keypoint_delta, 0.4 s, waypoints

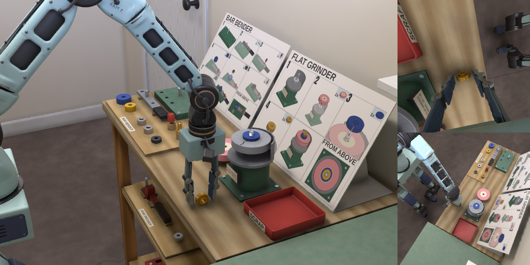R -6 765 1137, -2 100 6, -91 1 -42, 48. Base. Camera 798, -1 46 89, 100 2 0

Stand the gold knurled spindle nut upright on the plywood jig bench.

R471514562544480396552480399 B500500500
